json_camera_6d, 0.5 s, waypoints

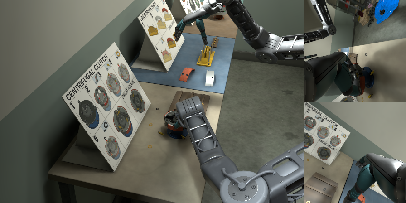R 157 -248 1376, -1 84 55, -94 -19 28, 96, tips 15 -12 123, 21 106 124, 4 106 125, -13 107 122. L 108 76 1231, -46 39 80, -72 37 -59, 18, tips 17 -23 107, 17 -68 108, 6 -44 67, -10 -41 59. Base. Camera 802, 1 -84 -55
{"right": {"position": [0.157, -0.248, 1.376], "rotation": [-0.337, 0.512, -0.790, -0.942, -0.189, 0.279], "gripper": 0.096, "thumb": [0.015, -0.012, 0.123], "index": [0.021, 0.106, 0.124], "middle": [0.004, 0.106, 0.125], "ring": [-0.013, 0.107, 0.122]}, "left": {"position": [0.108, 0.076, 1.231], "rotation": [0.522, 0.846, -0.111, -0.721, 0.368, -0.587], "gripper": 0.018, "thumb": [0.017, -0.023, 0.107], "index": [0.017, -0.068, 0.108], "middle": [0.006, -0.044, 0.067], "ring": [-0.010, -0.041, 0.059]}, "base": [0.000, 0.000, 0.000]}

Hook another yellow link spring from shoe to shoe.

{"right": {"position": [0.157, -0.248, 1.376], "rotation": [-0.337, 0.512, -0.790, -0.942, -0.188, 0.279], "gripper": 0.096, "thumb": [0.015, -0.012, 0.123], "index": [0.021, 0.106, 0.124], "middle": [0.004, 0.106, 0.125], "ring": [-0.013, 0.107, 0.122]}, "left": {"position": [0.109, 0.061, 1.219], "rotation": [0.522, 0.846, -0.111, -0.721, 0.368, -0.587], "gripper": 0.016, "thumb": [0.017, -0.025, 0.106], "index": [0.017, -0.069, 0.107], "middle": [0.006, -0.043, 0.074], "ring": [-0.010, -0.040, 0.066]}, "base": [0.000, 0.000, 0.000]}
